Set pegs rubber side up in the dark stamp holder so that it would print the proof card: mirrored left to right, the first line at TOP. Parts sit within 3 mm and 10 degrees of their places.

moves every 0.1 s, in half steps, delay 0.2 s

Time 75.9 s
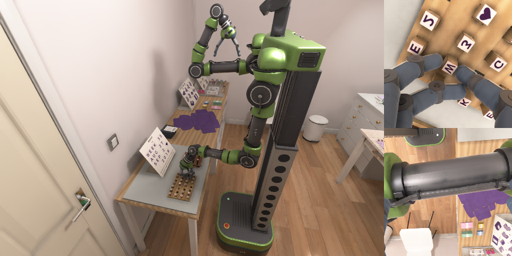C533 R552557547500600500402500522126t500425646i512574647m488574647e506582556 L484743468505600498402505480001t500516645i512486646m488512628e572665432

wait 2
Lt500493498i500507497
hold
Lt500493498i500507497
Lt500493498i500507497
Lt500493498
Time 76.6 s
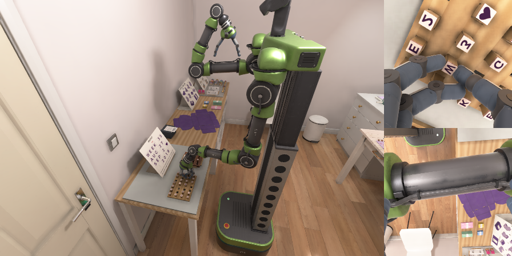C533 R552557547500600500402500522126t500425646i512574647m488574647e506582556 L484743468505600498402504480000t500513645i512489645m488511628e572665432

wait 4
L503492499
L503484499
L503472499
L503462499
L503456499
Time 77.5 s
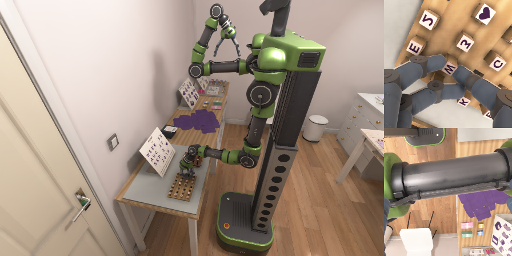C533 R552557547500600500402500522126t500425646i512574647m488574647e506582556 L484742468505600498402504480000t500513645i512489645m488511629e572665431

L501456503
L500462521501498498500
L500470547
L500478590
L501484627500496500500
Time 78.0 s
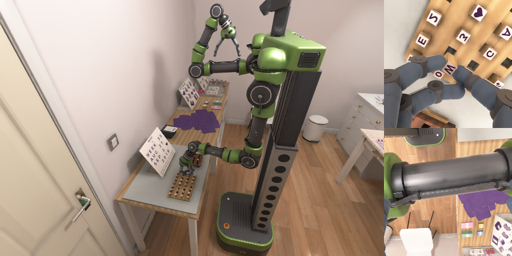C533 R552557547500600500402500522126t500425646i512574647m488574647e506582556 L484735469505600499402505480000t500513645i512489645m488511629e572665432

L501488657500496500500
L501492668500496500500
L501496673500496500500
L501500673500496500500
L500504672500494500500
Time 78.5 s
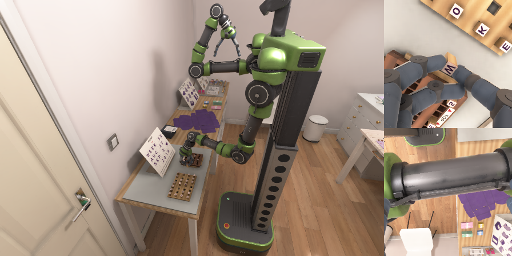C533 R552557547500600500402500522126t500425646i512574647m488574647e506582556 L483732495505600498403505478000t500513645i512489645m488511629e559663444

L501506666
L501506639502496501500
L503504606
L503500563502498501500
hold
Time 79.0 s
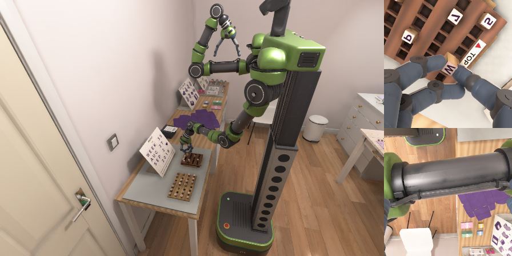C533 R552557547500600500402500522126t500425646i512574647m488574647e506582556 L482734529505600498403504475000t500513645i512489645m488511629e546653467

hold
hold
hold
hold
hold
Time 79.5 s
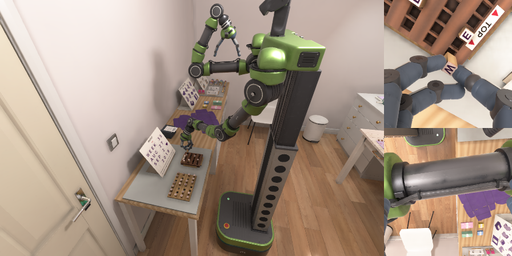C533 R553557547500600500402500522126t500425646i512574647m488574647e506582556 L482734533505600498404504474000t500513645i512489645m488511629e545651471

hold
hold
L502500496
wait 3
L503504499502500508500
L505512498503500515500
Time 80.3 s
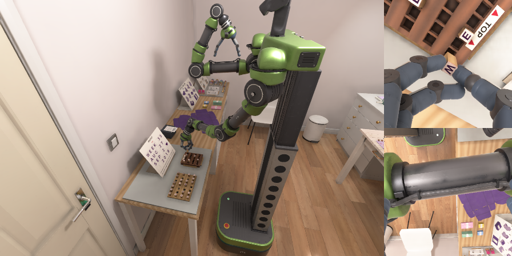C533 R552557547500600500402500522126t500425646i512574647m488574647e506582556 L482734533505600499404505474000t500513645i512489645m488511629e545651471

L505518498501500516500
L505520498
L503518499
L501516498
L502516496
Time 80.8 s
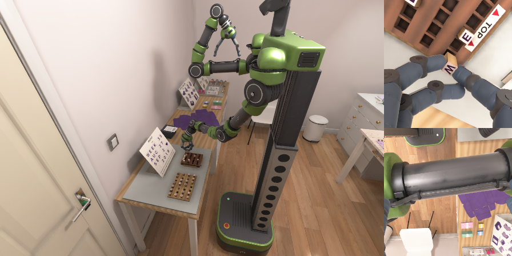C533 R553557547500600500402500522126t500425646i512574647m488574647e506582556 L482737533498600499403498474000t500513645i512489645m488511629e547652471

L501516498502500501500
L501516498
L501514498
hold
L501504498
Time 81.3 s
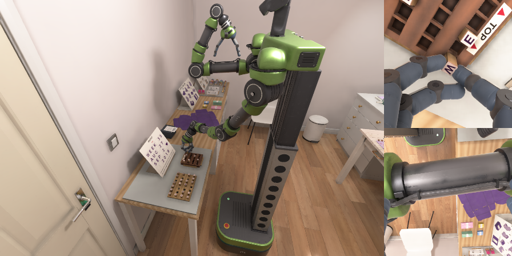C533 R552557547500600500402500522126t500425646i512574647m488574647e506582556 L482740533497600499404497474000t500513645i512489645m488511629e546651472

hold
hold
hold
Lt500502500i500497499
Lt500504500
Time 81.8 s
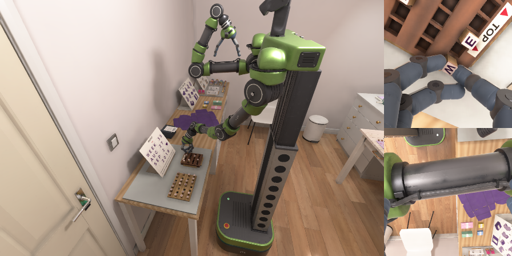C533 R552557547500600500402500522126t500425646i512574647m488574647e506582556 L482741533497600499404497474000t500513645i512489645m488511629e546651472

Lt500505500i500497499
Lt500501500i500496500
Lt500499500i500498502
Li500501501
Li500502501
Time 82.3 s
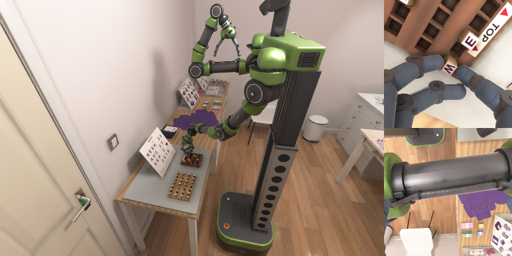C533 R552557547500600500402500522126t500425646i512574647m488574647e506582556 L482741533497600499404497474001t500516645i512485645m488512628e546651472

Li500501501
hold
Li500499501
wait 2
L502490496
L502482496
L502472496
L503468495
L505470478
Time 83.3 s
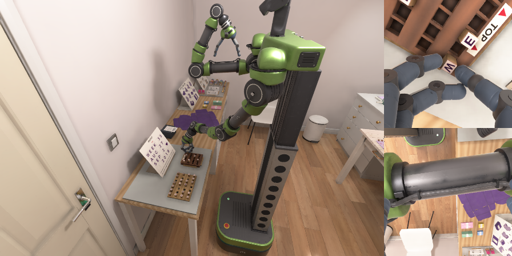C533 R552557547500600500402500522126t500425646i512574647m488574647e506582556 L482739533497600500404497474001t500516645i512485646m488512628e546652471

L509476457499500497500
L513482421499502497500
L517486387500504496500
L521490362500504496500
L522494351500504496500
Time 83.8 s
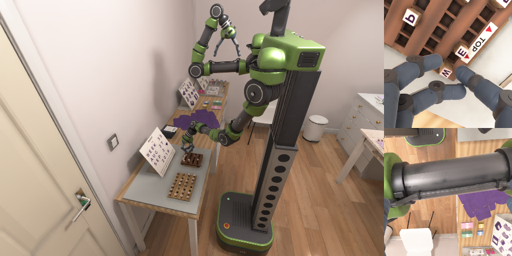C533 R552557547500600500402500522126t500425646i512574647m488574647e506582556 L484735523498600499403498475001t500516645i512485646m488512628e552658461

L523496349500504496500
L523500349498504495500
L523504349498504495500
L523508349498504495500
L524516352
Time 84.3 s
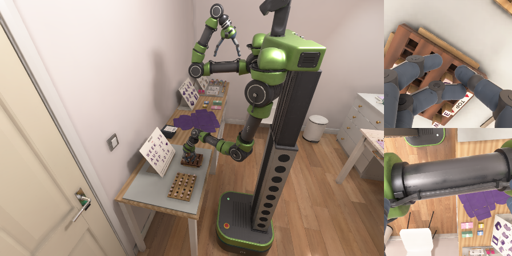C533 R552557547500600500402500522126t500425646i512574647m488574647e506582556 L488734494502600499403502477001t500516645i512485646m488512628e566665439

L524520357500504496500
L520520377
L516518406499502497500
L509510444
hold
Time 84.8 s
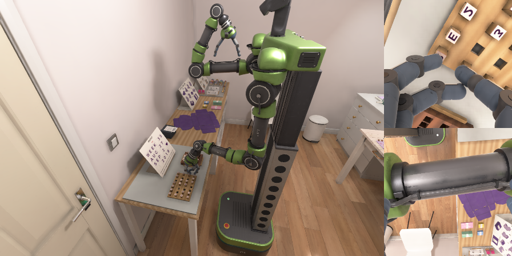C533 R552557547500600500402500522126t500425646i512574647m488574647e506582556 L493738468505600500402505480001t500516645i512485646m488512628e579665427

L503502490
hold
L503500499
hold
hold
hold
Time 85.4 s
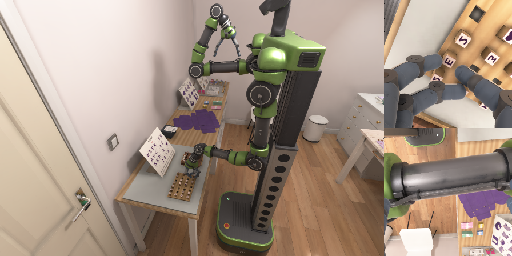C533 R552557547500600500402500522126t500425646i512574647m488574647e506582556 L493739465505600499402505480001t500516645i512485646m488512628e581665426

L503510499
L503520499
L503526499
L502524501
L500516500
hold
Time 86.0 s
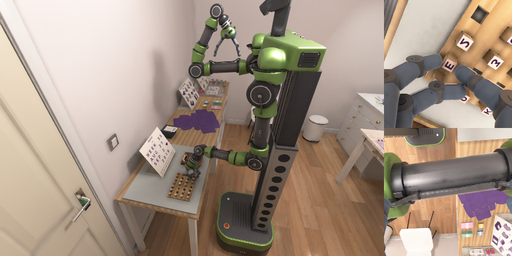C533 R552557547500600500402500522126t500425646i512574647m488574647e506582556 L493743465505600499402505480001t500516645i512485646m488512628e581665427

hold
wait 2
Lt500493498i500507497
hold
Lt500493498i500507497
Lt500493498i500507497
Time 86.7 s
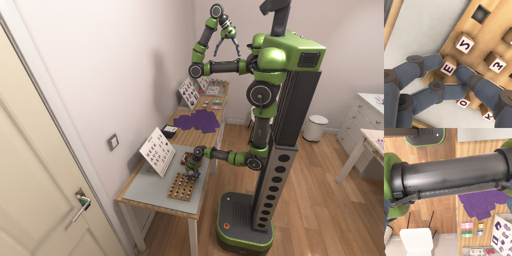C533 R552557547500600500402500522126t500425646i512574647m488574647e506582556 L493743465505600499402505480000t500514645i512488645m488511628e580665427

Lt500493498
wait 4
L503492499
L503484499
L503472499
L503462499
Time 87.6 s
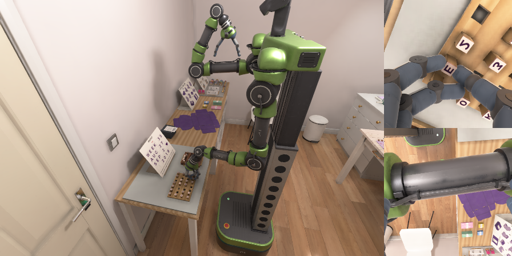C533 R552557547500600500402500522126t500425646i512574647m488574647e506582556 L493743465505600499402505480000t500513645i512489644m488511629e580665427

L503456499
L501456503
L498462521
L493470548
L484478589500498500500
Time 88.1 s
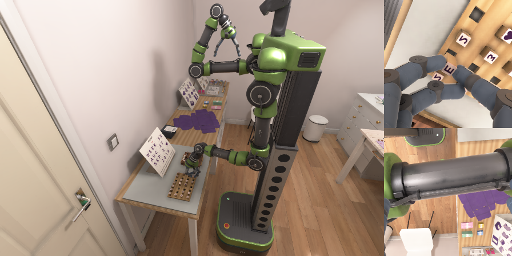C533 R552557547500600500402500522126t500425646i512574647m488574647e506582556 L493735465505600499402505480000t500513645i512489644m488511629e582665426

L477482624
L472488651500496500500
L472492664500494500500
L472496668500494500500
L474500669500494500500
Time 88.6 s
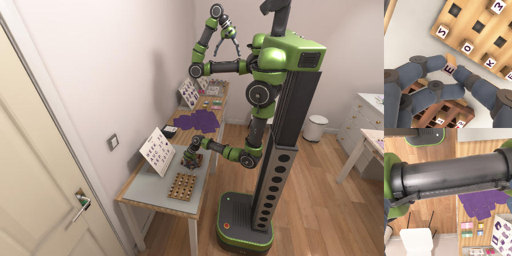C533 R552557547500600500402500522126t500425646i512574647m488574647e506582556 L489732485505600499402505478000t500513645i512490644m488511629e568665436

L472504668
L473506662502496501500
L477504637502496501500
L484504603
L493502560
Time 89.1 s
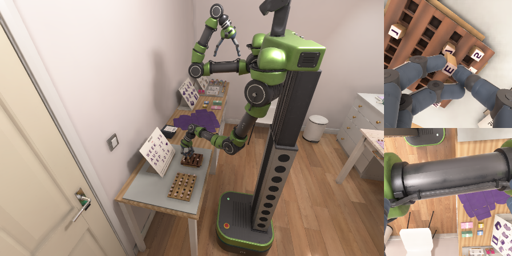C533 R552557547500600500402500522126t500425646i512574647m488574647e506582556 L483733518505600498403504475000t500513645i512490644m488511629e550657460

L498500529
hold
hold
hold
hold
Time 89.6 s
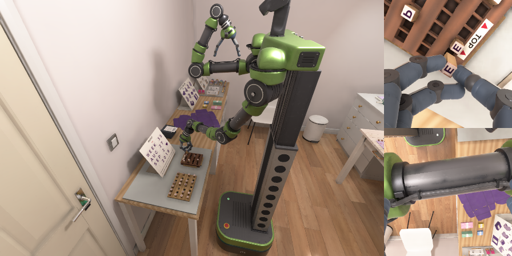C533 R552557547500600500402500522126t500425646i512574647m488574647e506582556 L481734529505600499404504474000t500513645i512490644m488511629e546653467

L504506497502500510500
L505514498504502518500
L506520497504502518500
L505520498
L504518497
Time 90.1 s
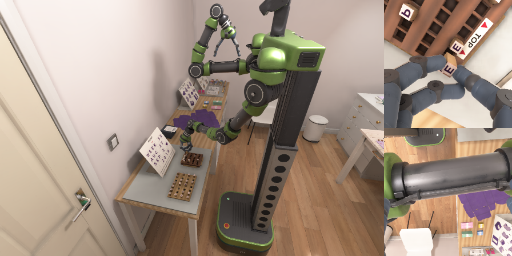C533 R552557547500600500402500522126t500425646i512574647m488574647e506582556 L481735529500600500403500474000t500513645i512490644m488511629e548655466

L501516498
L500516500499500502500
L501516498
L503516499
L502514496
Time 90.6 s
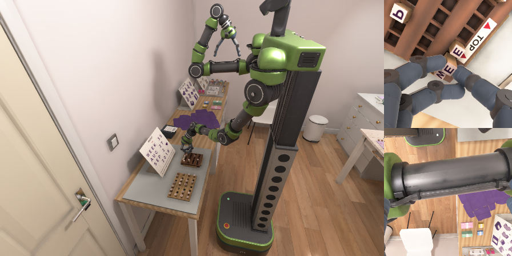C533 R552557547500600500402500522126t500425646i512574647m488574647e506582556 L481739529496600500403496475000t500513645i512490644m488511629e548654467

hold
L501504498
hold
hold
hold
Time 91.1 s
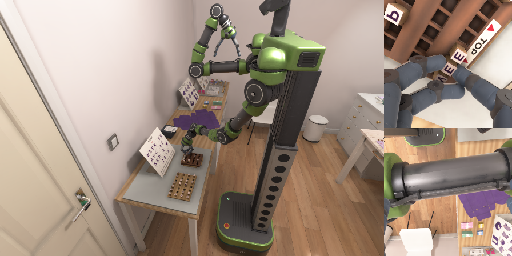C533 R552557547500600500402500522126t500425646i512574647m488574647e506582556 L481741529496600500403496475000t500513645i512490644m488511629e548654467

Lt500502500i500497499
Lt500504500
Lt500505500i500497499
Lt500501500i500495501
Lt500499500i500498502
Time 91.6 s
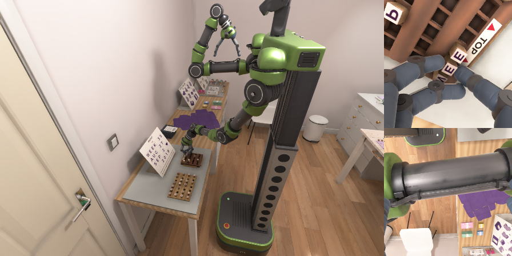C533 R552557547500600500402500522126t500425646i512574647m488574647e506582556 L481741529496600500403496475000t500517645i512487643m488512628e548654468

Li500501501
Li500502501
hold
Li500500501
Li500500501
Li500499501
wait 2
L502490496
L502482496
L502472496
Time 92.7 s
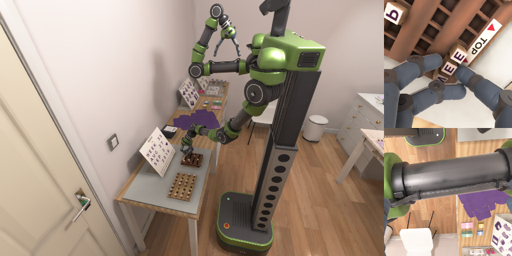C533 R552557547500600500402500522126t500425646i512574647m488574647e506582556 L481741529496600500403496475001t500516645i512485646m488512628e548654467

L501468494
L499470477501500498500
L497476451499500497500
L490482408498502495500
L485488370499504493500
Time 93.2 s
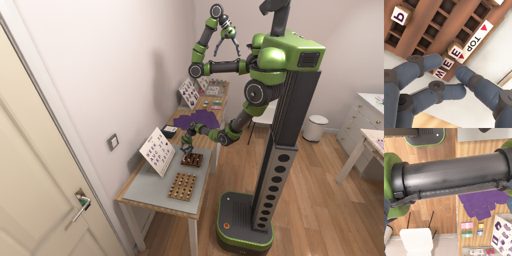C533 R552557547500600500402500522126t500425646i512574647m488574647e506582556 L481736525497600500403497475001t500516645i512485646m488512628e550656463

L481494343499506493500
L481498331499506493500
L482508330498506492500
L482518334498506492500
L486522359498504492500
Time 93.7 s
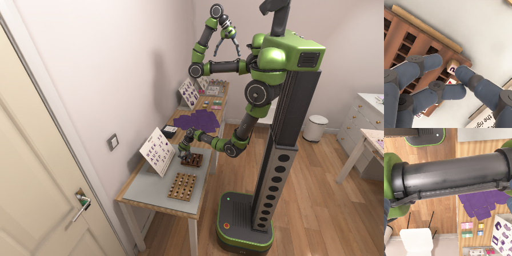C533 R552557547500600500402500522126t500425646i512574647m488574647e506582556 L477735494502600500402502478001t500516645i512485646m488512628e558663445

L489520392
L495512436
L499508468
hold
L502500496
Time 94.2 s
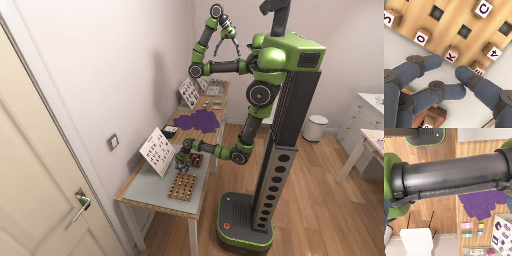C533 R552557547500600500402500522126t500425646i512574647m488574647e506582556 L476739478505600499402505480001t500516645i512485646m488512628e563664437

hold
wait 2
L501510498
L501520498
L501526498
L502524501
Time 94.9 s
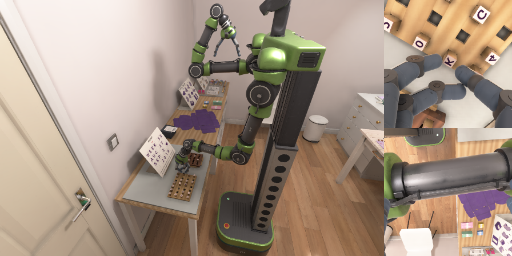C533 R552557547500600500402500522126t500425646i512574647m488574647e506582556 L476739477505600499402505480001t500516645i512485646m488512628e563664437

L502516501
L502508501
hold
hold
hold
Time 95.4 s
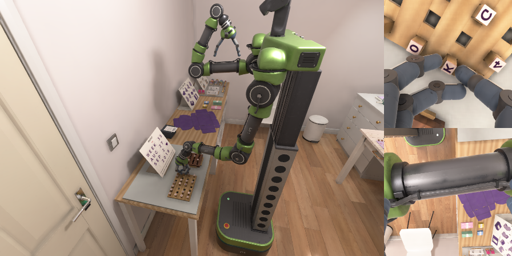C533 R552557547500600500402500522126t500425646i512574647m488574647e506582556 L476743477505600499402505480001t500516645i512485646m488512628e562664438

Lt500493498i500507497
hold
Lt500493498i500507497
Lt500493498i500507497
Lt500493498
hold
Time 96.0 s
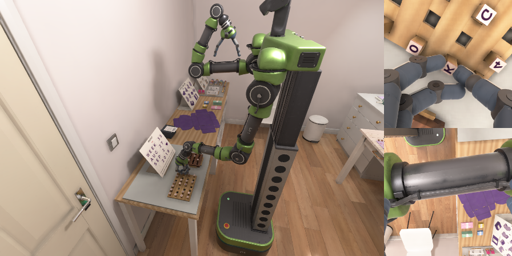C533 R552557547500600500402500522126t500425646i512574647m488574647e506582556 L476743477505600499402505480000t500513645i512489644m488511629e562664438

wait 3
L503492499
L503484499
L503472499
L501462498
L501456498
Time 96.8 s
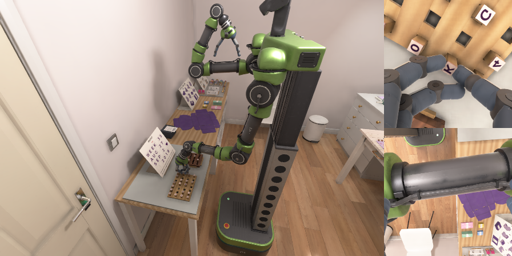C533 R552557547500600500402500522126t500425646i512574647m488574647e506582556 L476742477505600499402505480000t500513645i512489644m488511629e562664438

L502456501
L502462517
L504470539
L507476576500498500500
L511482608500496500500
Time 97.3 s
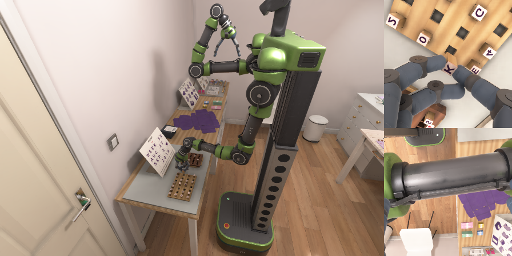C533 R552557547500600500402500522126t500425646i512574647m488574647e506582556 L476734479505600499402505479000t500513645i512490644m488511629e563664438

L513488629500494500500
L515494639500494500500
L513500643500494500500
L513506638500494500500
L512508617500494500500
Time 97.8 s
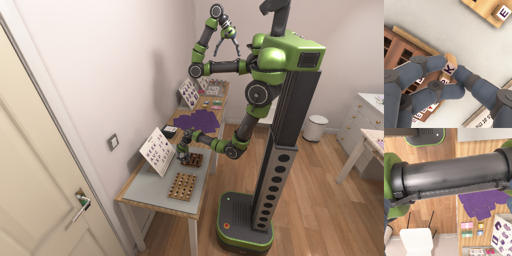C533 R552557547500600500402500522126t500425646i512574647m488574647e506582556 L477732503505600499403504476000t500513645i512490644m488511629e554661449

L510506587
L509504552
L505500525
hold
hold
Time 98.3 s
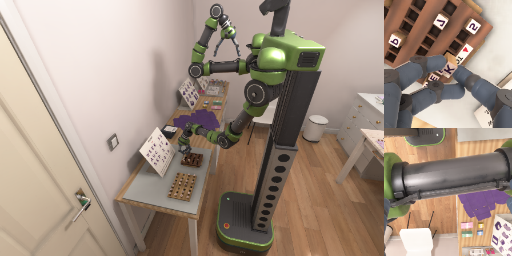C533 R552557547500600500402500522126t500425646i512574647m488574647e506582556 L479734520505600498404504474000t500513645i512490644m488511629e548656461

hold
hold
L504506497502500510500
L505514498502502517500
L508520498502502517500
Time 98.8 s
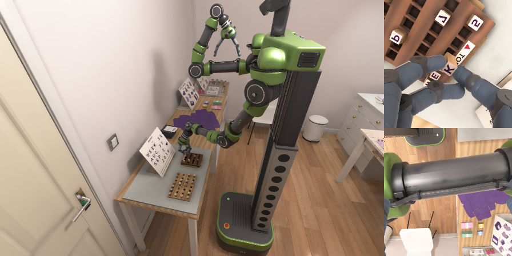C533 R552557547500600500402500522126t500425646i512574647m488574647e506582556 L479734520504600499404504474000t500513645i512490644m488511629e548656461

L505520498
L504518497502500505500
L501516498
L500516500
L501516498
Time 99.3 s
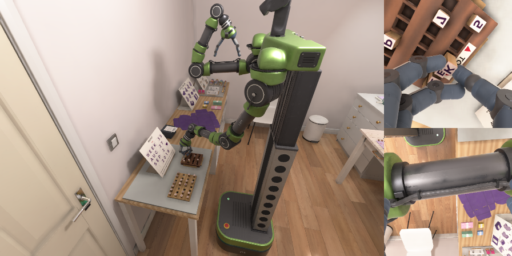C533 R553557547500600500402500522126t500425646i512574647m488574647e506582556 L479738520497600500403497474000t500513645i512490644m488511629e550657460

L501516498
L504516497
hold
hold
L501500498
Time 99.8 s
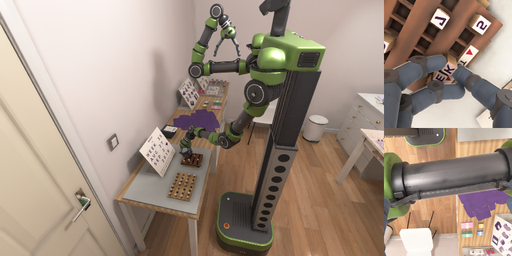C533 R552557547500600500402500522126t500425646i512574647m488574647e506582556 L479741520497600500403497474000t500513645i512490644m488511629e549657461

hold
hold
Lt500503500i500497499
Lt500505500
Li500497499
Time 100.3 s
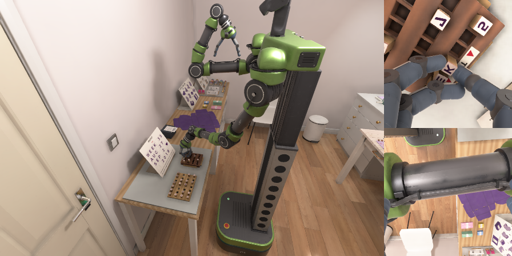C533 R552557547500600500402500522126t500425646i512574647m488574647e506582556 L479741520497600500403497474000t500514645i512489644m488511629e549657461

Lt500501500i500495501
Lt500499500i500498502
Lt500498500i500501501
Li500502501
hold
Li500500501
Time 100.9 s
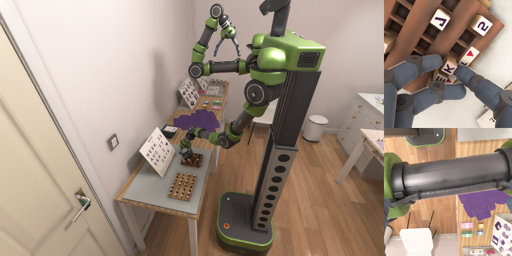C533 R552557547500600500402500522126t500425646i512574647m488574647e506582556 L479741520497600500403497474000t500516645i512486645m488512628e549657461

Li500500501
Li500499501
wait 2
L501490498
L501482498
L503472499
L503468495
L502470479
L502476454498502499500
